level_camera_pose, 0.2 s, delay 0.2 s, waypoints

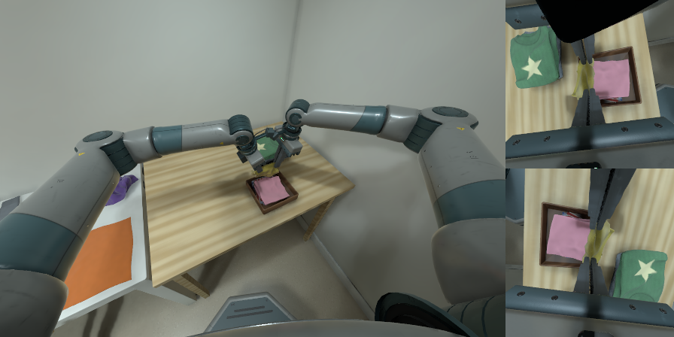R 105 532 526, -17 98 8, -43 -14 89, 3. L 26 524 487, 24 93 27, 46 13 -88, 2. Base. Camera 663, 0 73 68, 100 0 0
R526633382483598508457486589003 L506631372524593527546513412002 B500500500

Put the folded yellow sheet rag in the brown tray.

R529636376483598507457486589003 L509634367525593527546513412003
